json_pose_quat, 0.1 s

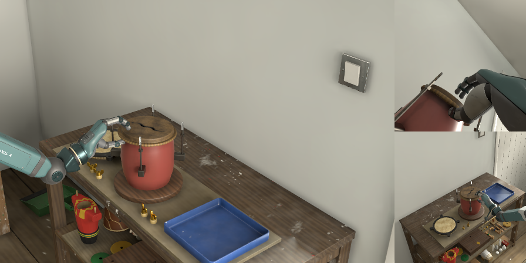R 642 -18 219, 94 -5 -33, 33 -2 95, 32, tips 15 23 124, 24 70 126, 7 69 125. Base. Camera -134 -1314 1029, 56 68 -47, 78 -62 2
{"arm": {"position": [0.642, -0.018, 0.219], "rotation": [0.421, 0.592, 0.559, 0.399], "gripper": 0.032, "thumb": [0.015, 0.023, 0.124], "index": [0.024, 0.070, 0.126], "middle": [0.007, 0.069, 0.125]}, "base": [0.000, 0.000, 0.000]}

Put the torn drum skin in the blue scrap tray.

{"arm": {"position": [0.642, -0.019, 0.229], "rotation": [0.421, 0.591, 0.559, 0.400], "gripper": 0.031, "thumb": [0.015, 0.024, 0.124], "middle": [0.007, 0.070, 0.125]}}
